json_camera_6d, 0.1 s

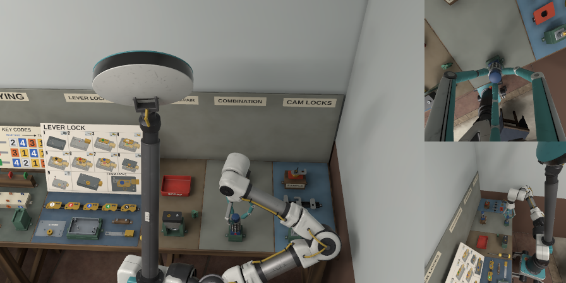R 87 277 1808, 3 67 75, 49 64 -59, 35, tips 0 -24 199, 21 12 200, -21 12 200. Base. Camera 1668, -3 -67 -74
{"arm": {"position": [0.087, 0.277, 1.808], "rotation": [0.871, -0.383, 0.307, 0.490, 0.640, -0.592], "gripper": 0.035, "thumb": [0.000, -0.024, 0.199], "index": [0.021, 0.012, 0.200], "middle": [-0.021, 0.012, 0.200]}, "base": [0.000, 0.000, 0.000]}

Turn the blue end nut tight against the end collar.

{"arm": {"position": [0.087, 0.277, 1.808], "rotation": [0.773, -0.487, 0.406, 0.634, 0.564, -0.529], "gripper": 0.035, "thumb": [0.000, -0.024, 0.199], "index": [0.021, 0.012, 0.200], "middle": [-0.021, 0.012, 0.200]}, "base": [0.000, 0.000, 0.000]}
